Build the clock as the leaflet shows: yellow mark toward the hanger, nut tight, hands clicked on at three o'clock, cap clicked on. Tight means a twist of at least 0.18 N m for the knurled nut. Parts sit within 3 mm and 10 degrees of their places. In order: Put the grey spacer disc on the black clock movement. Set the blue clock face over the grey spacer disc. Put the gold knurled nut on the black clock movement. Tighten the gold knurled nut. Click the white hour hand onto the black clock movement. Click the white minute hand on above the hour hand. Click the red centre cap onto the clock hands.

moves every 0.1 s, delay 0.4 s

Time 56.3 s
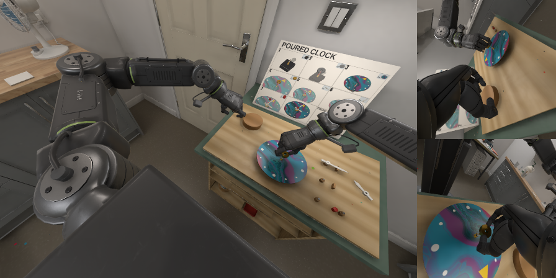C553 R569611317498600501401498489012t515522591i515555592m505538554r492536548l482534544e611556251 L526598354519594526411506545018t514482590i514439591m505463562r492466555l482467550e426550338

R501505498500499501500r500500499
R501507498t499505498
R500509498
R500509498
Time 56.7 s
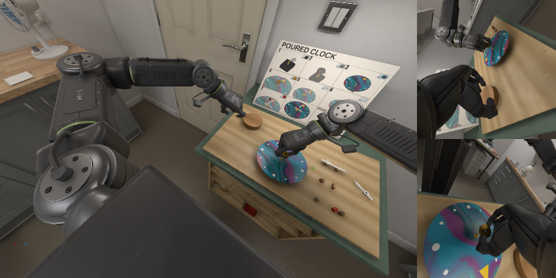C553 R570612316498600501401498489012t515522591i515555592m505538554r492536548l482535543e611556251 L526598354519594526411506545018t514482590i514439591m505463562r492466555l482467550e426550338

R500509499
R500508499
R500507499
R500505498
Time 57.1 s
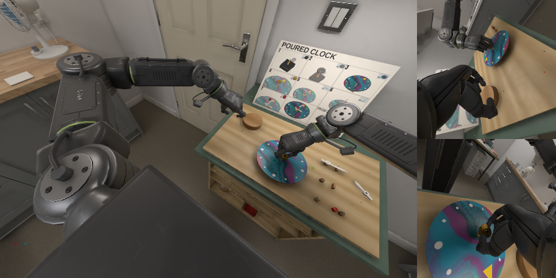C553 R570615316497600501401497488012t515522591i515555592m505538553r492536547l482535543e611558251 L526598354519594526411506545018t514482590i514439591m505463562r492466555l482467550e426550338

R500503498500501499500
R501501498500503500500
R501500498500506500500
R501500499500514500500e506497492
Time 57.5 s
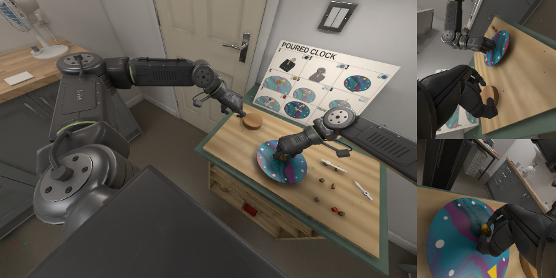C553 R570617316497600501401497488012t515522591i515555592m505538553r492536547l482535543e610560251 L526598354519594526411506545018t514482590i514439591m505463562r492466555l482467550e426550338

R501500499500524500500
R502500499500537500500
R502500498501546500500e517485471 L500499499
R502500498501552500500
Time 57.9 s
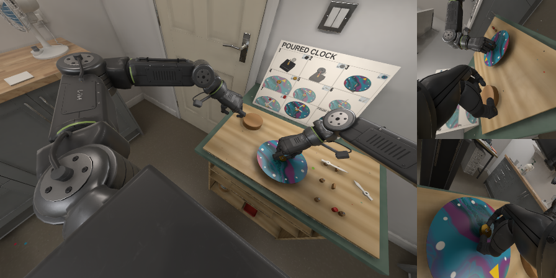C553 R570618316497600501400497495012t514522591i515555592m505538553r492536547l482535543e611559250 L526598354519594526411506545018t514482590i514439591m505463562r492466555l482467550e426550337

R502500498501554500500
R502500498501550501500e502458490
R501500497501545501500e496458499
R501500496500542501500e498477498
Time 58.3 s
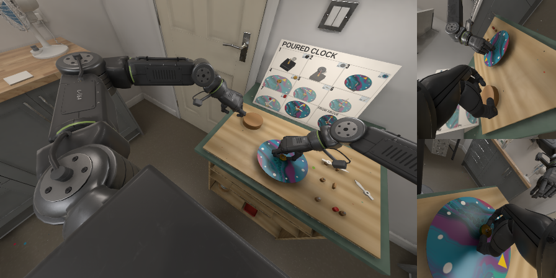C553 R570617317500600502413499550011t514522591i515555591m505538553r492536547l482535543e617554241 L526598354520594526411506545018t514482590i514439591m505463562r492466555l482467550e426550338

R500501495500545501500e502504496
R501500496501549501500
R502500498502553500500
R502500498502555500500
